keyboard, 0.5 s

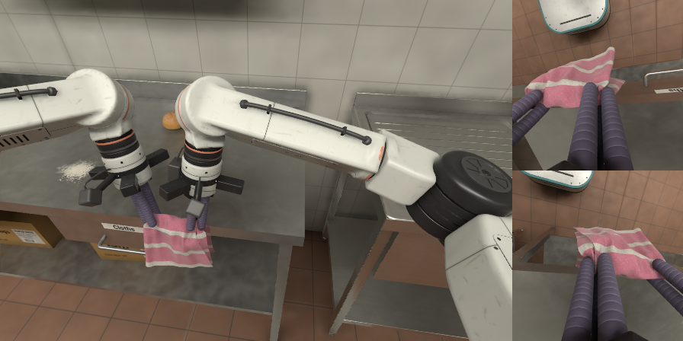R -122 429 335, -20 97 -14, -60 -24 -76, 8. L -215 430 347, 15 97 -19, -98 17 11, 8. Camera 1419, 0 65 76, 100 0 0

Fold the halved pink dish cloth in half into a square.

R> s1 x4 L> d1 w1 x4
